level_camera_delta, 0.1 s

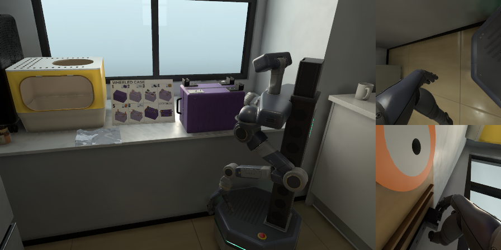R 181 678 2167, -10 49 86, -99 7 -16, 55, tips 15 12 124, 24 82 126, 7 81 125, -10 40 66, -21 39 60. L 209 964 1047, 24 86 -45, 79 -44 -43, 96, tips 15 12 123, 21 -106 124, 4 -106 125, -13 -107 122, -28 -104 102. Base. Camera 1392, 1 41 91, 100 -3 0

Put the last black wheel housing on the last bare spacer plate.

R500500500500500500495t500504500i500496500m500496500r500500500l500501500 L500500500 B500500500
